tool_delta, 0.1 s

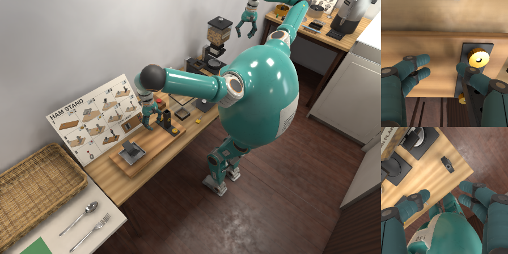R 353 738 1291, -2 100 0, 99 2 12, 44, tips 0 -31 145, 12 30 147, -12 30 147. L -156 994 798, 13 98 -11, 69 -1 72, 39, tips 0 27 144, 12 -30 147, -12 -30 147. Base. Camera 1059, 3 79 62, 100 -4 0

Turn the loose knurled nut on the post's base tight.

R500500500500500500501t500499500i500500500m500500500 L503520490500500500504t500504501i500500500m500500500 B500500500
